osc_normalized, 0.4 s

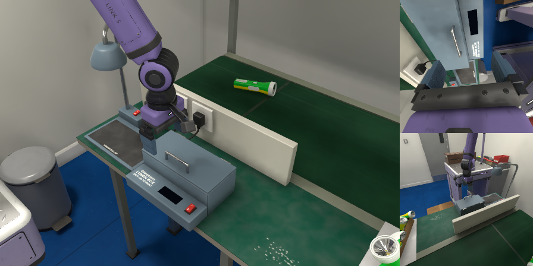R 684 -320 960, 1 0 -100, -100 -1 -1, 94. Camera 230 -844 1529, 58 52 -63, 67 -75 -1

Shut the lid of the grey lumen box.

[-0.030, -0.001, 0.047, 0.000, 0.000, 0.000, -1.00]
